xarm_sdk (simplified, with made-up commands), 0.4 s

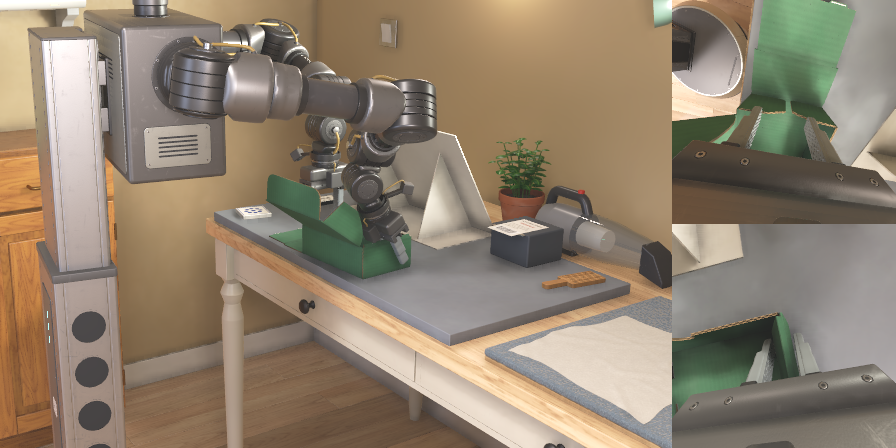R 558 -27 56, 48 13 -87, 24 -97 -1, 28. L 467 158 101, 0 -1 -100, 97 23 0, 60. Base. Camera -377 -1781 733, 39 87 -29, 91 -41 1
right.set_servo_cartesian([557.7, -27.4, 55.8, -179.3, -30.0, 13.5])
right.set_gripper_position(216)
left.set_servo_cartesian([467.2, 157.8, 101.4, -179.9, 0.4, 103.3])
left.set_gripper_position(467)
base.move(0.0, 0.0, 0.0)

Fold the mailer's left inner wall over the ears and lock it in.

right.set_servo_cartesian([560.8, -32.7, 52.8, -179.8, -29.8, 13.7])
right.set_gripper_position(0)
left.set_servo_cartesian([467.2, 159.0, 91.3, -180.0, 0.1, 103.4])
left.set_gripper_position(476)
